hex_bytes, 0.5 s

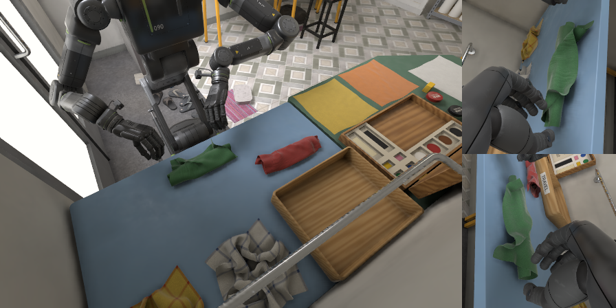R -266 592 414, 26 87 -42, 96 -26 5, 26, tips 15 26 124, 21 67 125, 4 68 126, -13 68 121, -27 70 109. L -52 591 545, 26 87 -42, 43 29 86, 26, tips 15 -26 124, 21 -68 126, 4 -67 125, -13 -68 122, -28 -70 109. Base. Camera 663, -2 82 57, 100 2 0

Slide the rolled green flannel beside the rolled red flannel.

73D8DB83890B951A6D4C07FF7158018018E68018008E68008008EC8028008CA80373571F8446E894459C2B27FF93E8018016C68017FF6BC8028006C88018006D57DD800800800
